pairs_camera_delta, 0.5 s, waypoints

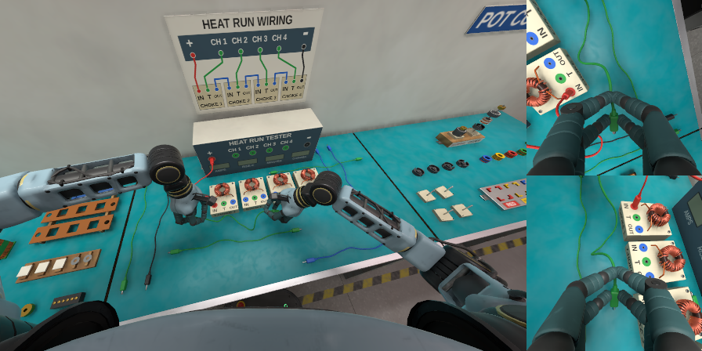R 28 118 593, -58 40 71, -8 -90 43, 0, tips 19 -2 130, 19 7 131, -19 11 130, -19 -10 130. L -204 128 539, 2 68 73, -26 71 -66, 0, tips 19 2 130, 19 -7 131, -19 -11 130, -19 10 131. Base. Head 0 53. Camera 631, 0 -60 -80

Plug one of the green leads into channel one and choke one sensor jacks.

R: position x=-78 y=-11 z=-23 rotation rx=+12.9 ry=-21.9 rz=+30.2 thumb thumb_x=+0 thumb_y=+35 thumb_z=-31 index index_x=+0 index_y=-48 index_z=-55 middle middle_x=+0 middle_y=-47 middle_z=-47 ring ring_x=+0 ring_y=+46 ring_z=-48 | L: position x=+58 y=-99 z=+7 rotation rx=+3.7 ry=+18.5 rz=+23.1 grip=+1 thumb thumb_x=+0 thumb_y=-35 thumb_z=-32 index index_x=+0 index_y=+47 index_z=-53 middle middle_x=+0 middle_y=+48 middle_z=-50 ring ring_x=+0 ring_y=-48 ring_z=-51 | base forward=+0 left=+0 turn_left=+0.0 | head pan=-0.1 tilt=+0.0
